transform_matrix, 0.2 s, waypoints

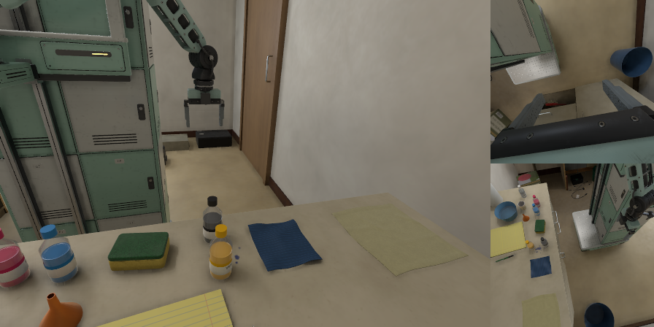R 150 458 922, 0 0 -100, 0 100 0, 110. Camera 1020 348 1166, -87 27 -42, 28 96 5
matrix: -1.000 0.000 -0.001 0.150 0.000 1.000 -0.001 0.458 0.001 -0.001 -1.000 0.922; gripper: 0.110

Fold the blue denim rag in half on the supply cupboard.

matrix: -1.000 0.000 0.000 0.150 0.000 1.000 0.000 0.458 0.000 0.000 -1.000 0.899
